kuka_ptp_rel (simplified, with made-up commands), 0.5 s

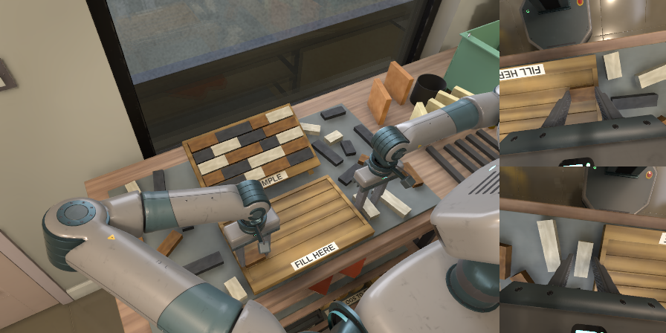R joints 82 53 -96 136 -103 85 -94, 419 -232 33, 0 0 -100, 4 100 0, 47. L joints 98 37 -112 135 82 -73 98, 419 150 49, -1 -1 -100, 0 100 -1, 58. Torso joints 638. Base. Camera 13 346 957, 58 -28 -77, -45 -89 -2

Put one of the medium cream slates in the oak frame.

R: PTP_REL {A1 0.21, A2 0.09, A3 0.21, A4 0.10, A5 0.44, A6 0.15, A7 0.07}
R: GRIP(0.0)
L: PTP_REL {A1 0.25, A2 0.05, A3 0.15, A4 0.15, A5 0.38, A6 -0.13, A7 0.01}
L: GRIP(70.6)
